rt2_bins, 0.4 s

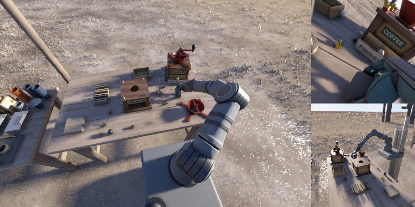R 584 -152 816, 4 19 -98, 98 -22 0, 52, tips 13 8 105, 18 72 105, 4 72 105. Base. Head -11 54. Camera 11 144 1525, 57 -12 -81, -20 -98 0

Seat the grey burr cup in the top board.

0 128 128 141 128 128 128 138 128 128 128 128 128 128 128 128 128 128 128 128 128 128
